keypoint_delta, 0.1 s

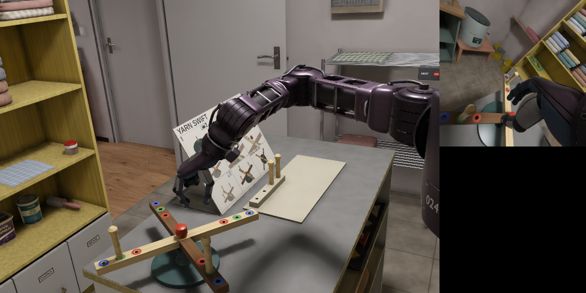R -84 432 768, 0 100 0, -100 0 6, 29, tips 13 18 104, 21 59 106, 5 59 105, -8 34 53, -18 33 49. Base. Camera 666, -3 38 93, 100 7 0

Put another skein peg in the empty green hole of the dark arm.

R482499556504500500495500501t500498500i499502500m500503500r500500502l500500501 B500500500
